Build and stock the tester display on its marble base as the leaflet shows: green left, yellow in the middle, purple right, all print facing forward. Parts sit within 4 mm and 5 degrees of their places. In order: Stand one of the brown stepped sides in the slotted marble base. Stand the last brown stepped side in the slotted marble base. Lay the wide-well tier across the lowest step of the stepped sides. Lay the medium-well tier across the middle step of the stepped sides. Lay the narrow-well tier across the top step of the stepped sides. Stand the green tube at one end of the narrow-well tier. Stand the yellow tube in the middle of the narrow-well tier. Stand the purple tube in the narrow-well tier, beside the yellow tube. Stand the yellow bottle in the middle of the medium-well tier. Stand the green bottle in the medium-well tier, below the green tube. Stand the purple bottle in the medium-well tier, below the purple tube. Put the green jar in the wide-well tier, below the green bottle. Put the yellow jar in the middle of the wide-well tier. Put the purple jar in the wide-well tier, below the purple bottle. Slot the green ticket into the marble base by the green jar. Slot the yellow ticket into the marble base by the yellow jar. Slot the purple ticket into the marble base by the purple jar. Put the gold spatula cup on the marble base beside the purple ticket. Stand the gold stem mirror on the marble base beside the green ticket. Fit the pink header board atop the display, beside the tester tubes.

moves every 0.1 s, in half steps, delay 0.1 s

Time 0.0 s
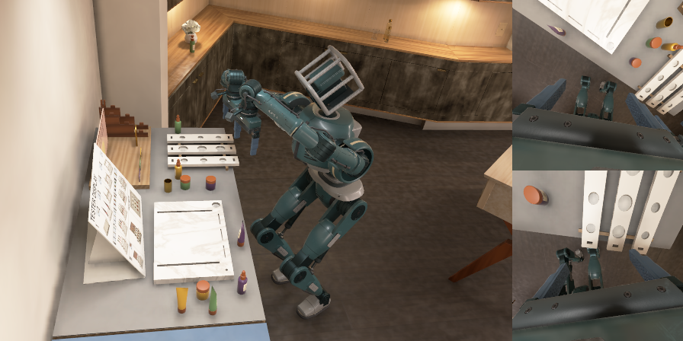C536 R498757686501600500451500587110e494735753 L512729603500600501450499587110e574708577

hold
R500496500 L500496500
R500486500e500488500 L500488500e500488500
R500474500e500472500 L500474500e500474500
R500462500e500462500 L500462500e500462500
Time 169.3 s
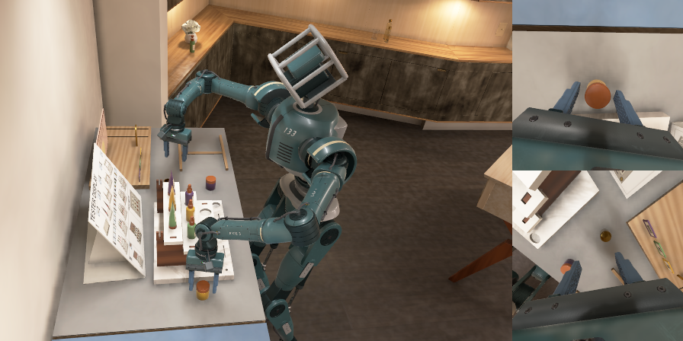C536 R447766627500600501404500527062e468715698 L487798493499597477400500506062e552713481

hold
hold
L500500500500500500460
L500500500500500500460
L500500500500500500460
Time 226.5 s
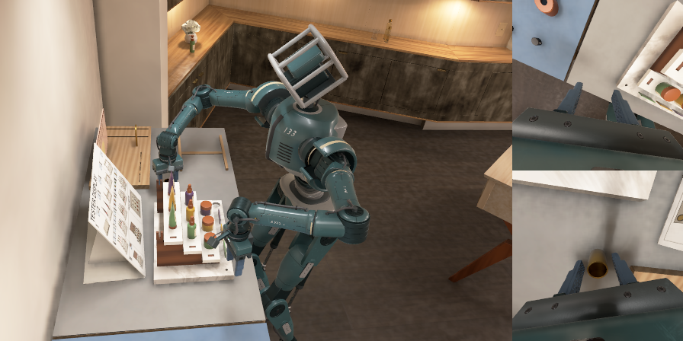C536 R440801626500600502413501450051e467730692 L509765490500600500459499591054e583702476

hold
R500500500500498500460
R500498500500498500460
R500498500500500500460
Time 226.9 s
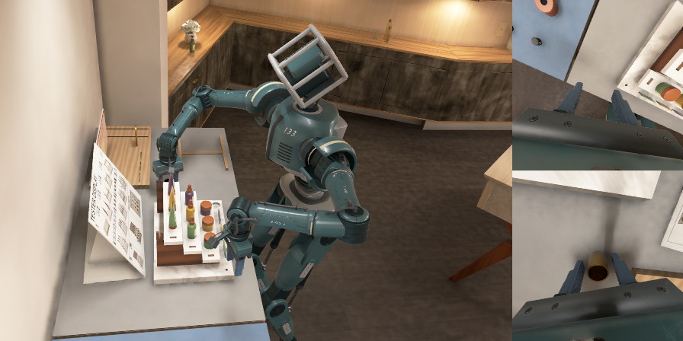C536 R440802626500600502413501450045e467730692 L509765490500600500459499591054e583702476

R500500500498500501464
hold
R500500500500500500500
hold
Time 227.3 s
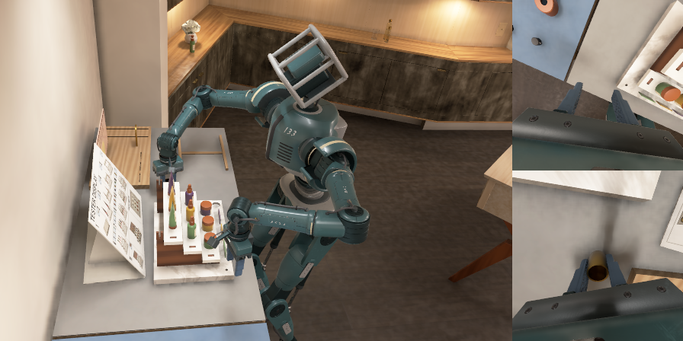C536 R440801626500600502414500450031e467730693 L509765490500600500459499591054e583702476

hold
R500488500
R500476500
R500472500
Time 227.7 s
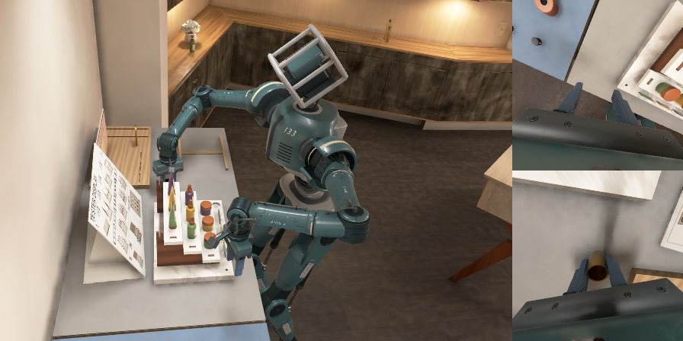C536 R440801626500600502414501450031e467730692 L509765490500600501459499591054e583702476

R500476500
R500484500
hold
hold
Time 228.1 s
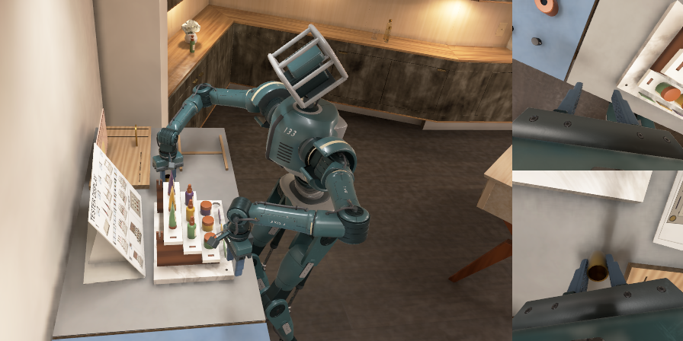C536 R440796626500600502414501450031e467728693 L509765490500600501459499591054e583702476

hold
R512494494498516501500
R525486487498530501500
R533484486499536498500e498492501
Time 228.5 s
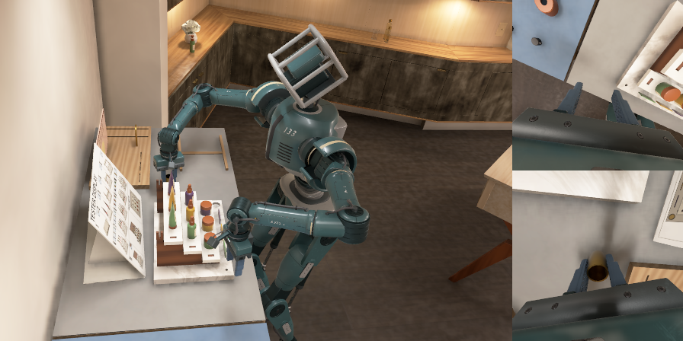C536 R442795625499600501410500457031e467728693 L509765490500600501459499591054e583702476

R533484486499536498500
R530484485499536498500
R530484485497536499500
R532484484498536501500
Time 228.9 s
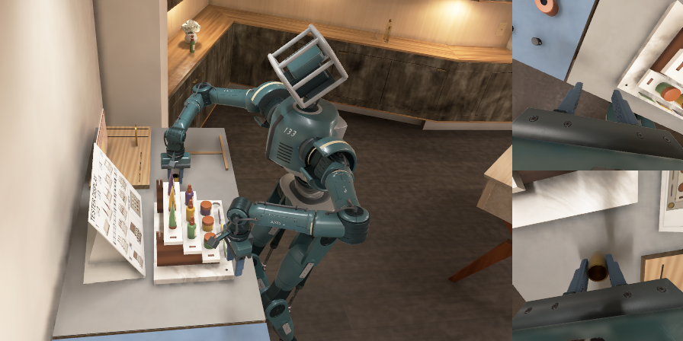C536 R448792621500600500402500482031e467727693 L509765490500600501459499591054e583702476

R535484485500536500500
R536484482499536498500
R536482482497538499500
R536482482498536501500
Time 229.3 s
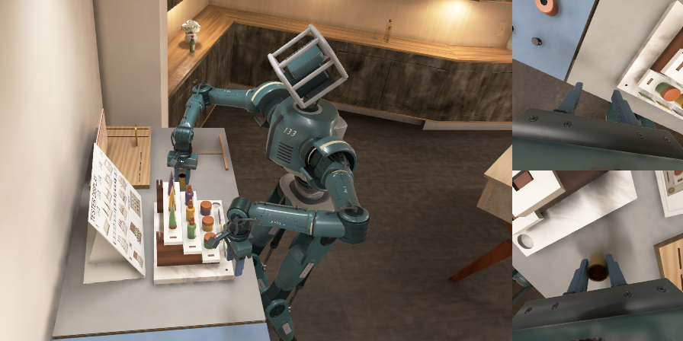C536 R455788618499600500400499509031e467728692 L509765490500600501459499591054e583702476

R536484482498536501500
R537486484499536498500
R535488485499536498500
R532488484498536501500
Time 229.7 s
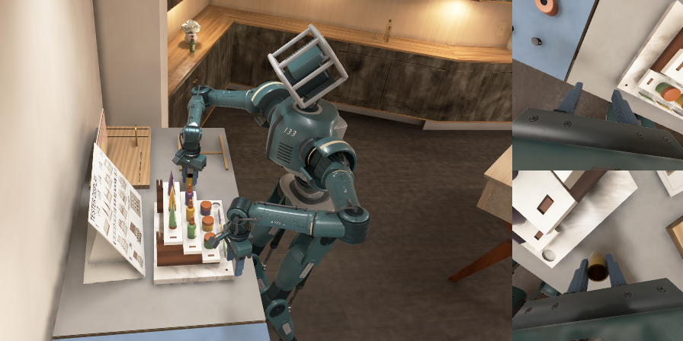C536 R463785614498600499406499535031e466729690 L509765490500600501459499591054e583702476

R532490484498538501500
R532492484498538501500
R530494485500536500500
R530494485500536500500
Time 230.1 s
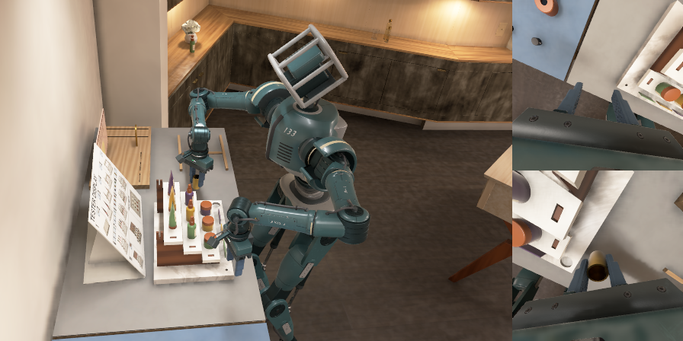C536 R470783611496600498420498560031e465730686 L509765490500600501459499591054e583702476

R530492485498536501500
R531492486498536501500e494502479
R531494486498536501500
R531496486498536501500
